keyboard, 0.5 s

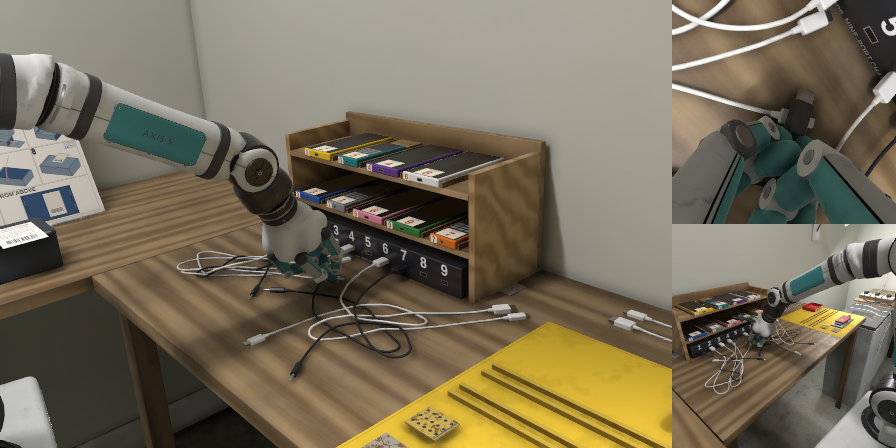R -54 439 975, 34 86 38, 63 9 -77, 5, tips 0 -5 143, -21 7 90, 7 11 147, 13 2 116, 9 -9 117. Base. Camera 459, -2 34 94, 100 7 0

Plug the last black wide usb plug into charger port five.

> d5 w7 e3 l2 x5
